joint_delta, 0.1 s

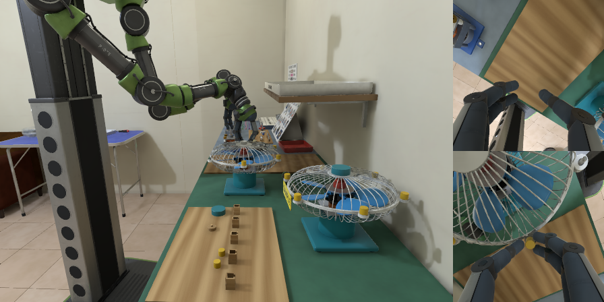R joints -46 37 60 -36 -79 -120, 563 180 154, -3 -6 -100, -97 25 1, 13, tips 0 -15 146, 12 15 147, -12 14 147. L joints 30 4 113 41 -104 116, 466 361 183, 0 0 -100, 65 -76 0, 32, tips 0 25 145, 12 -24 146, -12 -24 146. Torso joints 713. Base. Camera 764 -911 407, -24 94 -25, 97 24 -3

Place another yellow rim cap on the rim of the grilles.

R500500500500500500504t500498500i500502500m500502500 L500500500500500500501t500500500i500500500m500500500 B500500500
